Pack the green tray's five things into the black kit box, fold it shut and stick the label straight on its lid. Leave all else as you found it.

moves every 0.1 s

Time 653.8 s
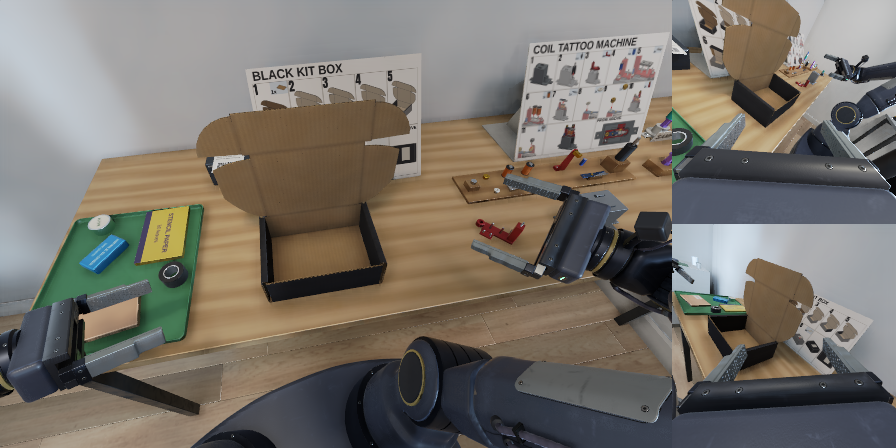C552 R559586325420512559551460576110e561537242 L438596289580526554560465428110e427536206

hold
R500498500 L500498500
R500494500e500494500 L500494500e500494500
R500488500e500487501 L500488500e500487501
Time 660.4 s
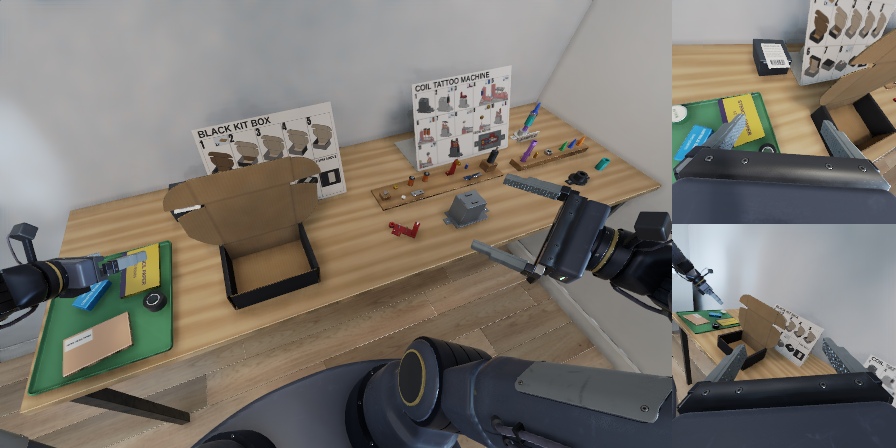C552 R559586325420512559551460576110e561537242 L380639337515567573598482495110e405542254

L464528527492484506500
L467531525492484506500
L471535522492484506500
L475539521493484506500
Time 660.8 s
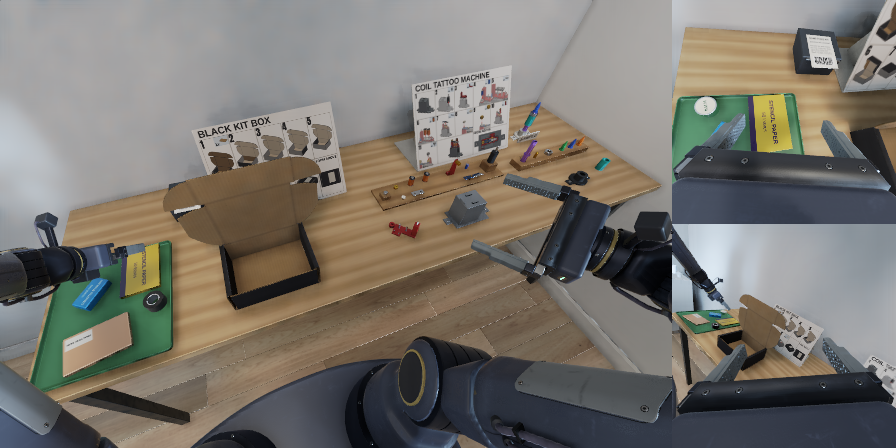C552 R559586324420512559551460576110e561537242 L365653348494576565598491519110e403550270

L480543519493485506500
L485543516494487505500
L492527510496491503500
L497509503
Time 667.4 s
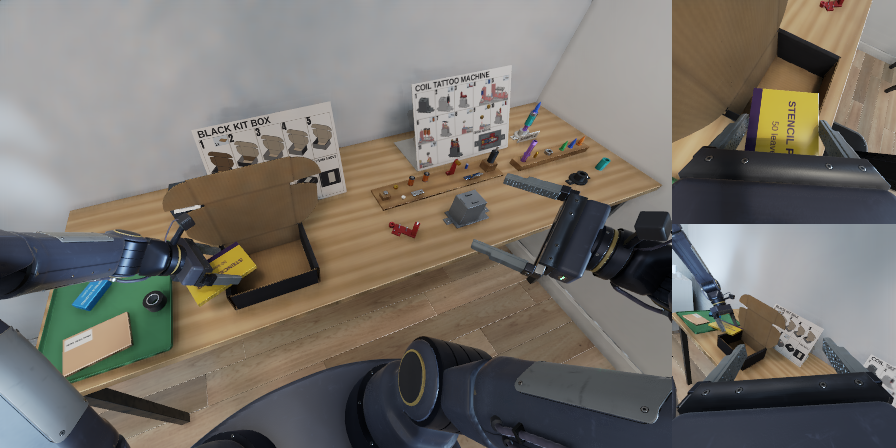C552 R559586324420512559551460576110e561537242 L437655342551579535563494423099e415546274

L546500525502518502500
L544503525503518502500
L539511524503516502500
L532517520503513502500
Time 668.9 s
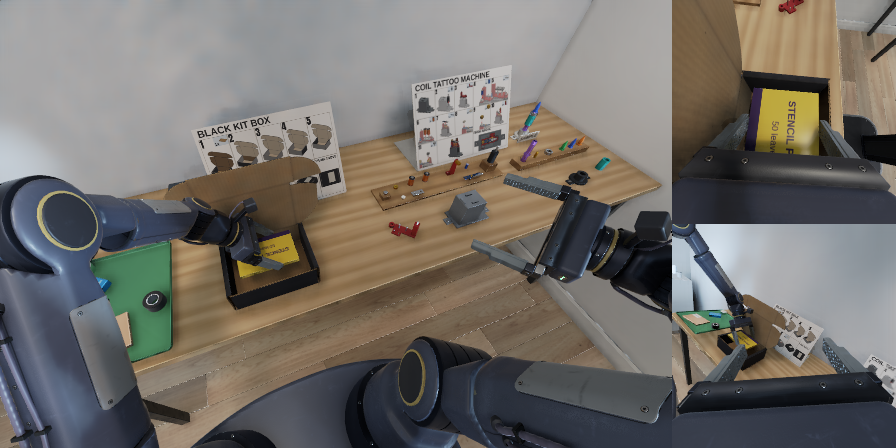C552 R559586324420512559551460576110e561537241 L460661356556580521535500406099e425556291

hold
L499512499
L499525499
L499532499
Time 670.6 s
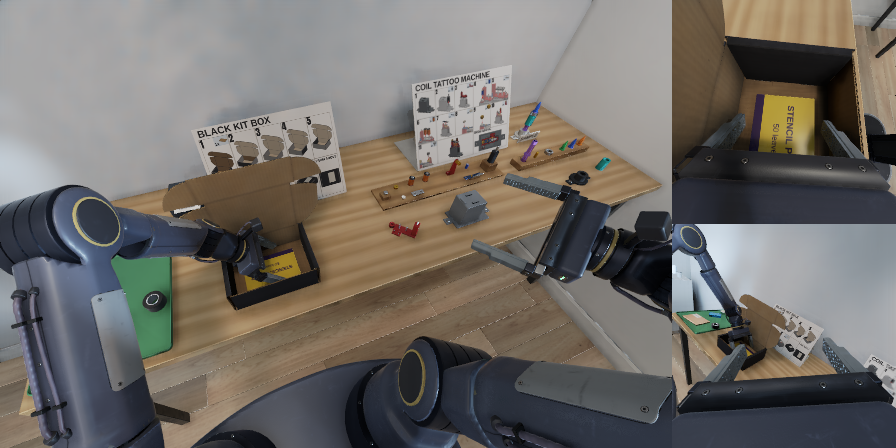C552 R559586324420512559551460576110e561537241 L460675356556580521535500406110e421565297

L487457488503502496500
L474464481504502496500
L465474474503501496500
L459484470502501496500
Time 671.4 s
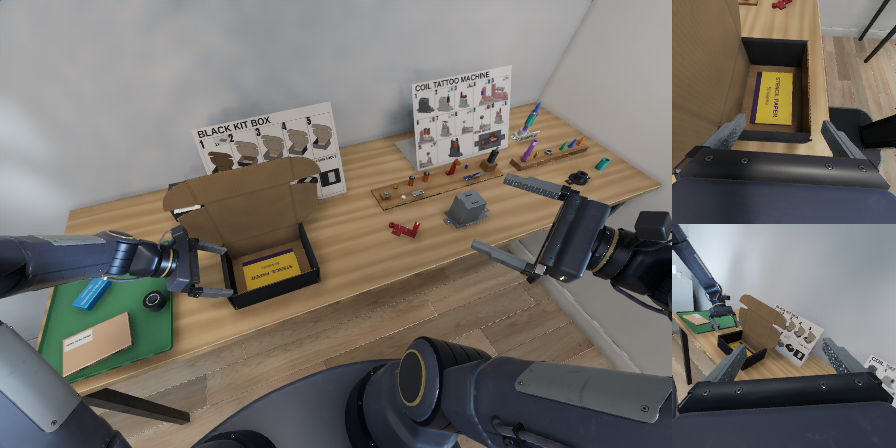C552 R559586325420512559551460576110e561537242 L432657336563573526534504406110e405552274

L454498471500499499500
L453499472
L453500473500498500500
L452501474
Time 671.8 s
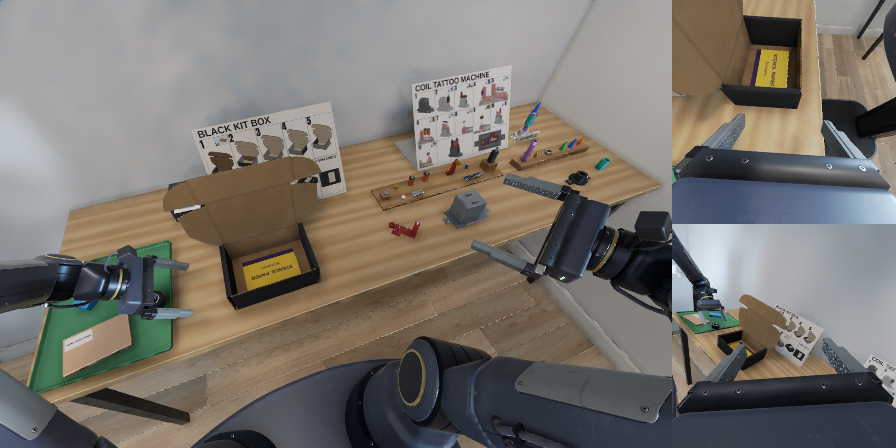C552 R559586324420512559551460576110e561537242 L412657324563573527536504407110e398552267

L453502475499498501500e489505493
L451503476499498501500e488507496
L452504478499498501500
L450505478499497501500
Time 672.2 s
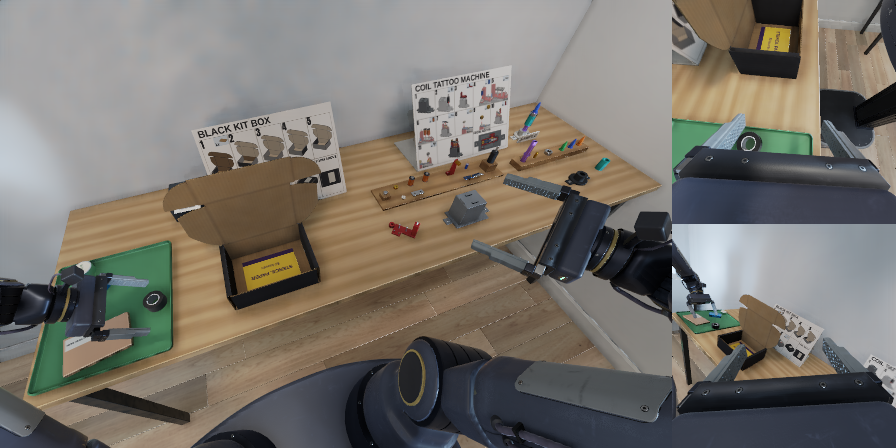C552 R559586325420512559551460576110e561537242 L391658314562574528538503408110e393555264

L449506480498497502500
L450508483498497502500
L450511485498496503500
L454519488496493504500
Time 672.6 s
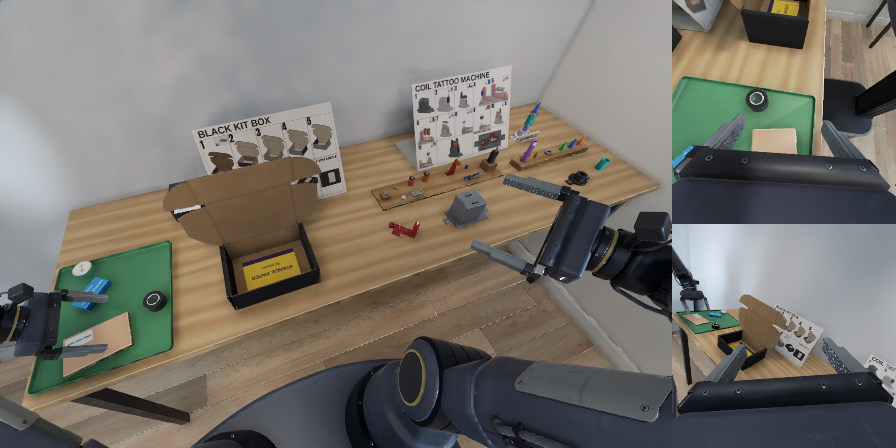C552 R559586324420512559551460576110e561537242 L370662307558576529543502410110e385563264

L460524492495492505500
L477518497497494503500
L492507499
L500500500500500501500
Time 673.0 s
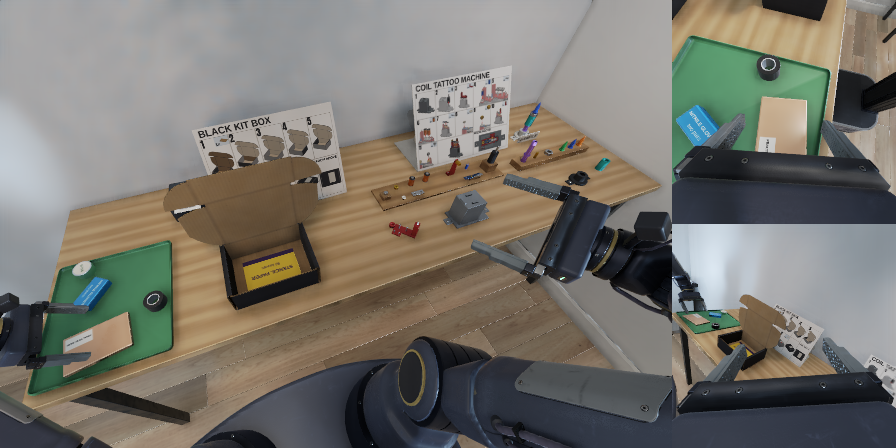C552 R559586325420512559551460576110e561537242 L358669305553579530550500413110e381569265

hold
hold
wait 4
L502499500
hold
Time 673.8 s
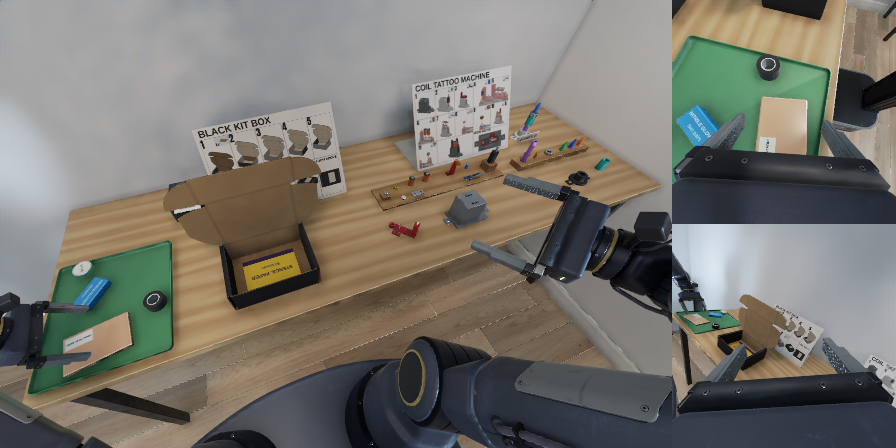C552 R559586325420512559551460576110e561537242 L359669305552580530549500413110e381569265

L502499500
hold
hold
L506510502
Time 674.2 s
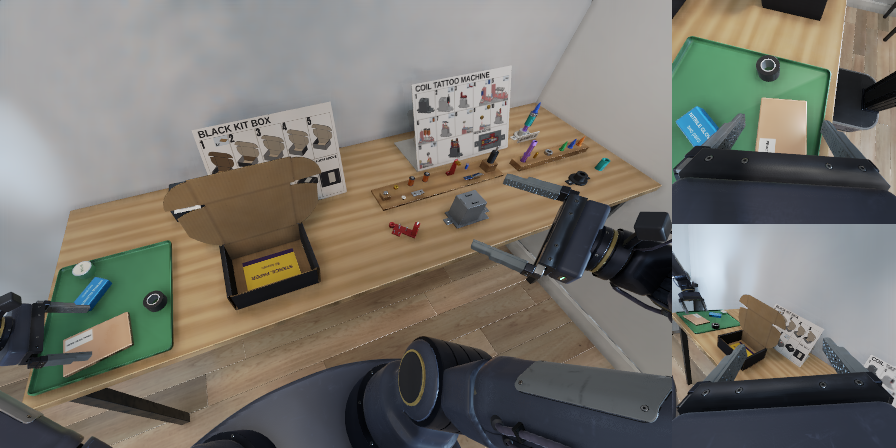C552 R559586325420512559551460576110e561537242 L359669305552580530549500413110e381569265

L511521505
L514526506500499500500
L512524506
L509521504
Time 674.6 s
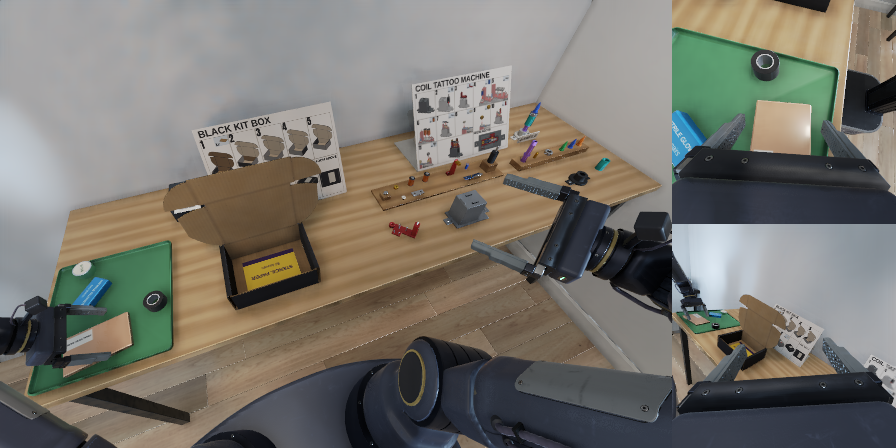C552 R559586325420512559551460576110e561537242 L364679308552580530550500414110e380573268

L504517502
L501509500
hold
hold
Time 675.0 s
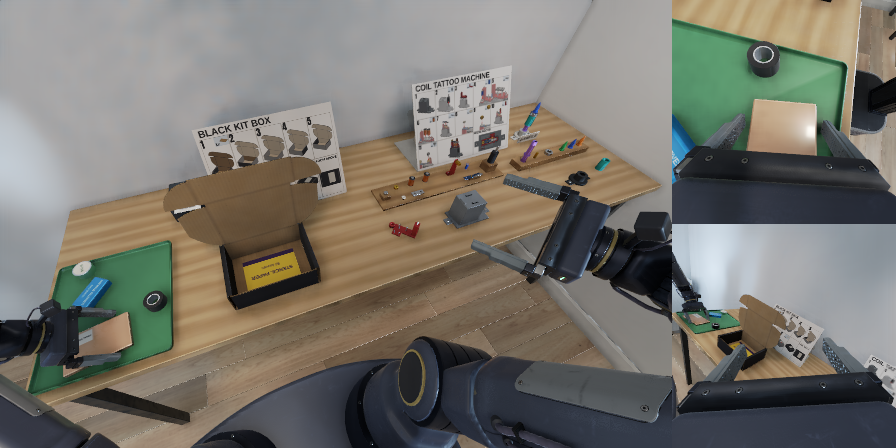C552 R559586325420512559551460576110e561537242 L365683308552580530550500414110e379576269

L501499499500500500460
L501499499500500500460
L501499499500500500460
hold
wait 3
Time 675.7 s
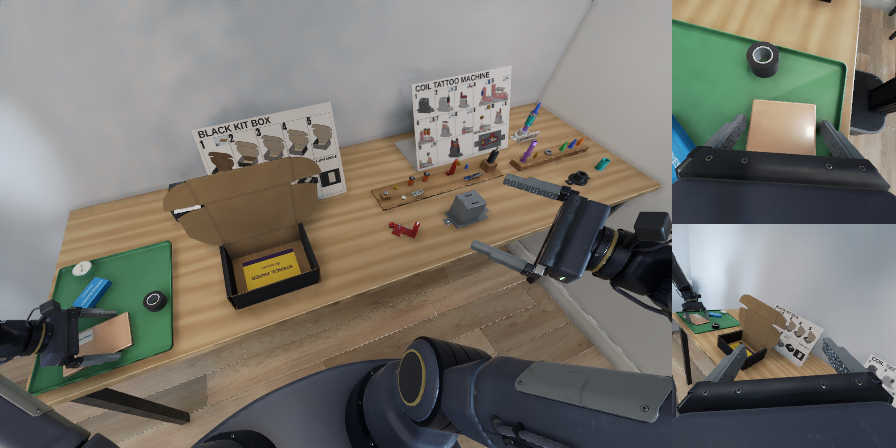C552 R559586325420512559551460576110e561537242 L365683308552580530550500414100e379576269

L500499500500500500460
L500499499500500500490
L500499499500500500490
L500499499500500500490
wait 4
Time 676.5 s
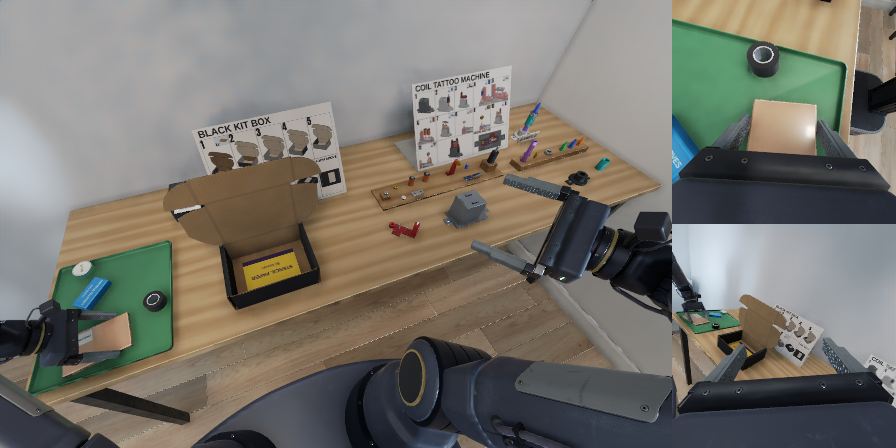C552 R559586325420512559551460576110e561537242 L365683308552580530550500414094e379576269

L501491500
L501482500
L501477499
L501479499
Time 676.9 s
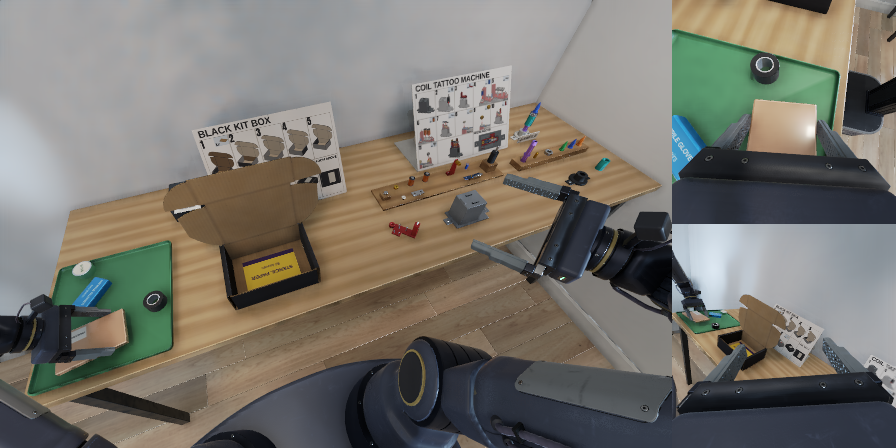C552 R559586325420512559551460576110e561537242 L365677308552580530550500414094e381572268

L500487499
L500494500
hold
hold
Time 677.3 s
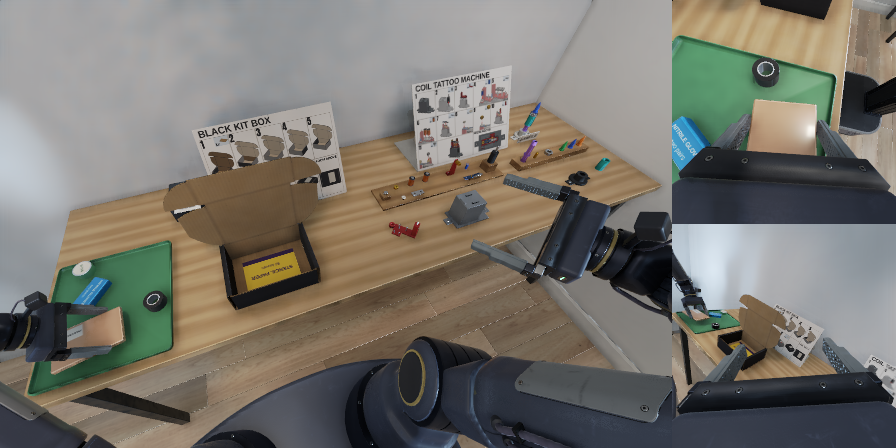C552 R559586325420512559551460576110e561537242 L365674308552580530550500414094e382570267

L518488508501502497500
L536477517501504493500
L547476522501504493500
L549482522501503495500
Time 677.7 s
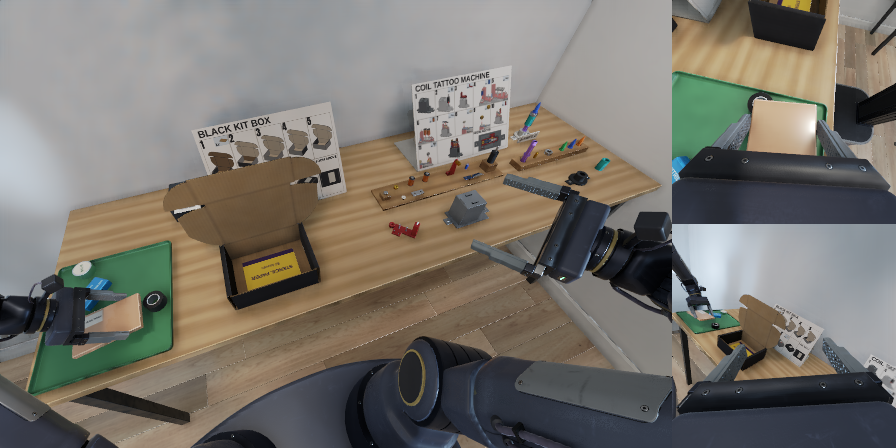C552 R559586325420512559551460576110e561537242 L379667315560575529546497411094e385565268

L550486522501503496500
L550487522501503497500
L549487521501502497500
L551487521500502498500
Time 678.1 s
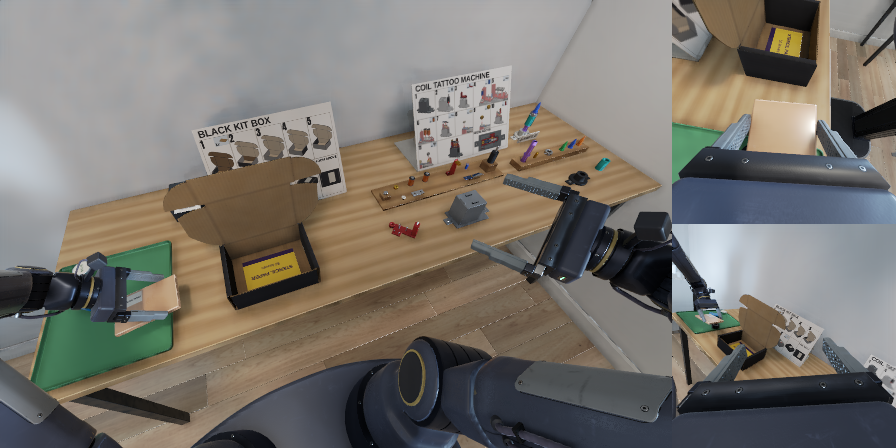C552 R559586325420512559551460576110e561537242 L400662325564572527543496410094e392559271

L550488519500502499500
L550487519500502499500e521488508
L549487518500502499500e521489508
L549487518500503500500e521490507
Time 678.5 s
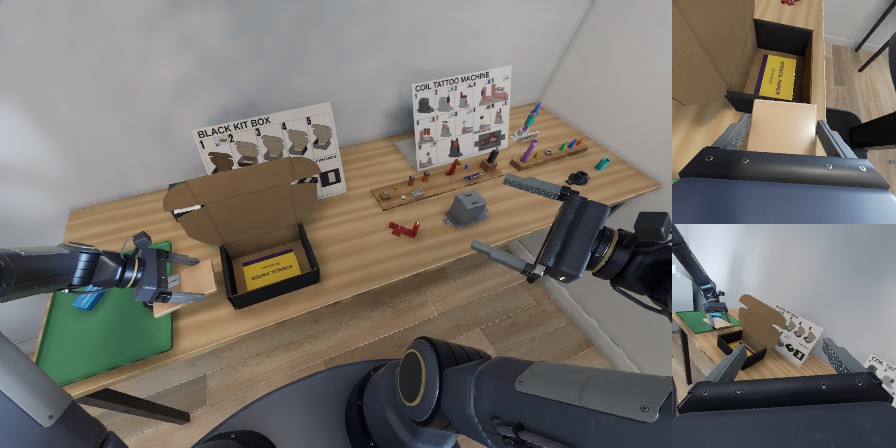C552 R559586324420512559551460576110e561537242 L421657333566571525540495408094e401554274

L550488519500502501500e521491508
L550490520500502502500
L548493522500502503500
L547496524500502505500
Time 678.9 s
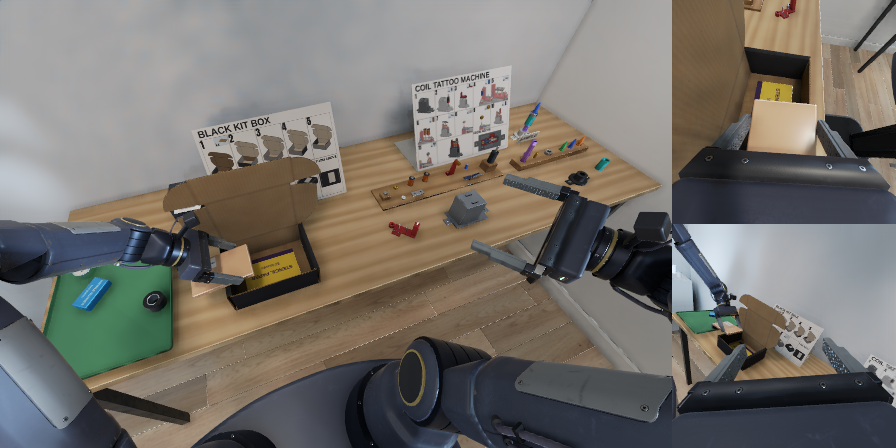C552 R559586324420512559551460576110e561537242 L442654343564573522537496407094e410552278

L545500526500502506500
L545505527500502507500
L540514527500501506500
L534520525501500505500
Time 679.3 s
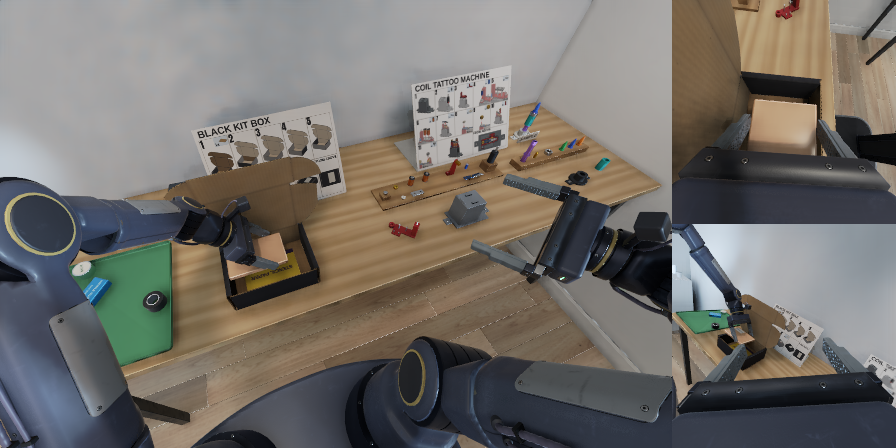C552 R559586324420512559551460576110e561537242 L460658354558579520535499406094e422554288

L519515515501500503500
L506505505
hold
hold
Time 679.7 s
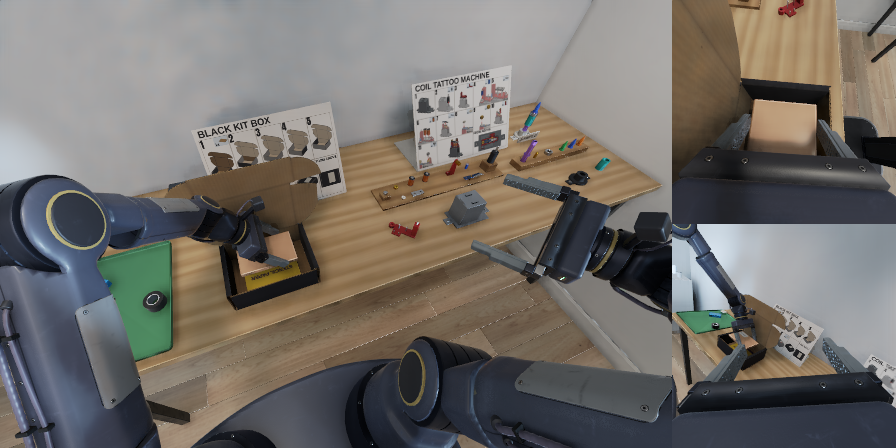C552 R559586324420512559551460576110e561537242 L464661357556580521535500406094e426556292

hold
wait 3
L498499498
hold
hold
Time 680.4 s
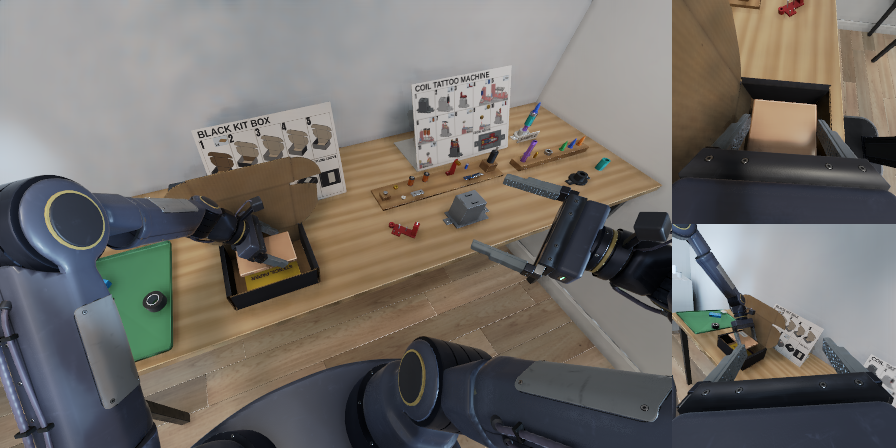C552 R559586324420512559551460576110e561537242 L463661357556580521535500406094e426556292

hold
L500515498
L499530498
L499538499
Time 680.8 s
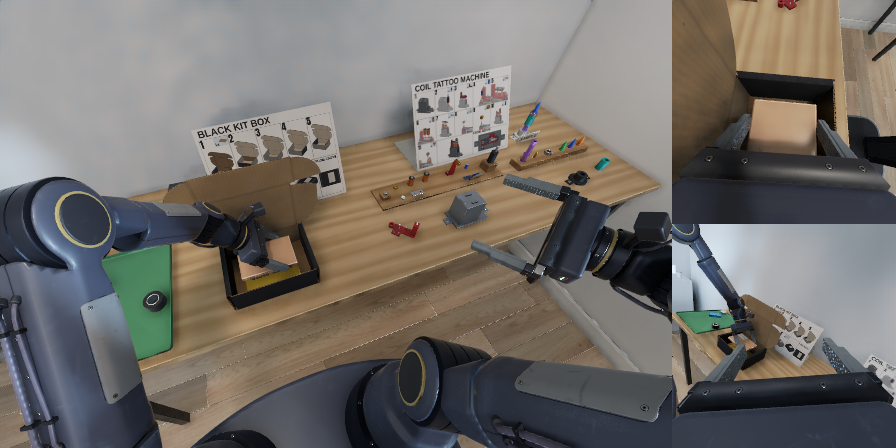C552 R559586324420512559551460576110e561537242 L463668357556580521535500406094e424560295

L499534500
L500528499
L500518498500500500515
L499509498
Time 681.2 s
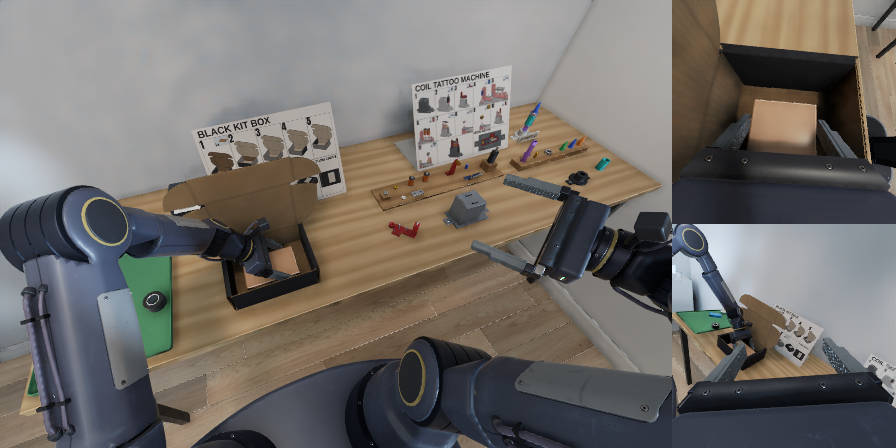C552 R559586324420512559551460576110e561537241 L463680357556580521535500406094e422569300

hold
hold
L500499499
hold
hold
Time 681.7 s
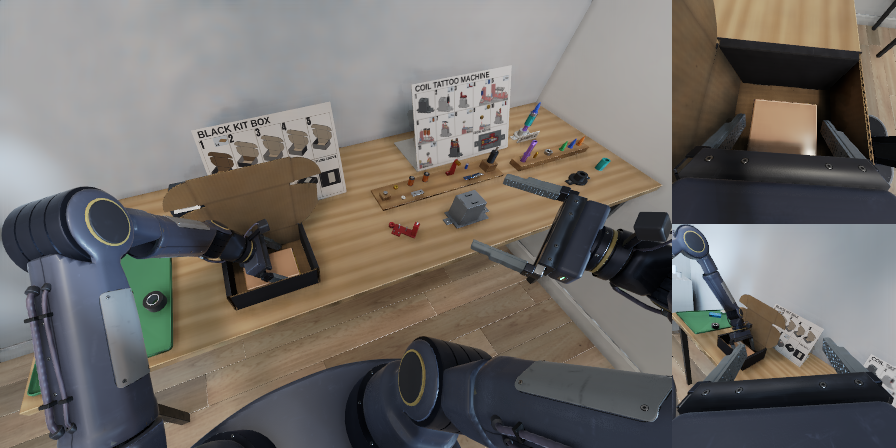C552 R559586324420512559551460576110e561537242 L463681357556580521535500406109e422569301

hold
L500480499
L499461498500499500471
L492451493500494498500
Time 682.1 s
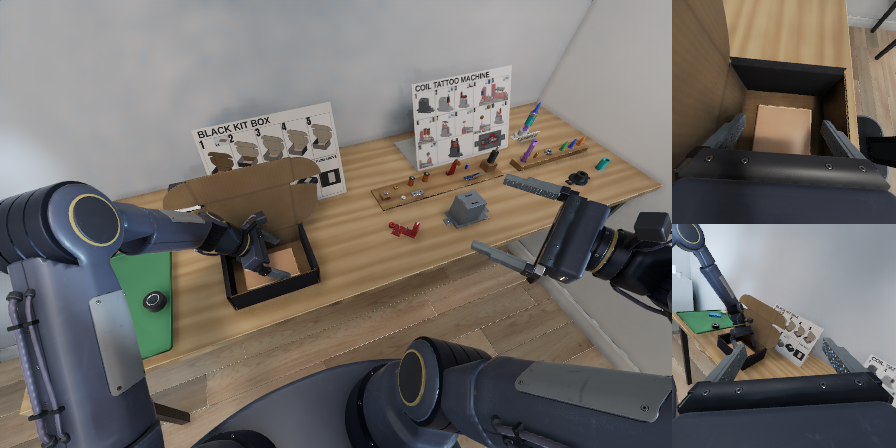C552 R559586324420512559551460576110e561537241 L463670356556580522536500407109e423564297

L483455488500490496500
L468468482500488496500
L457480477500487497500
L450489476500488497500
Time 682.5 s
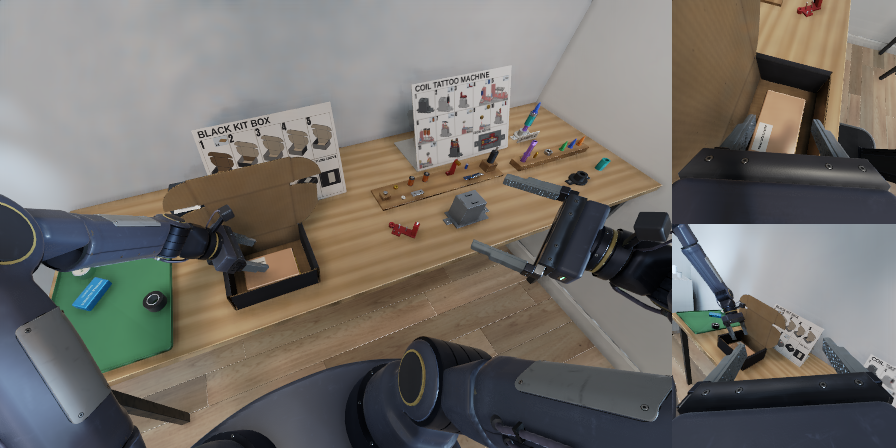C552 R559586324420512559551460576110e561537242 L448658349555577532553498415080e416552283

L447494477500489498500
L445498481500490498500
L445500484500491499500e483499484
L443501486500492499500
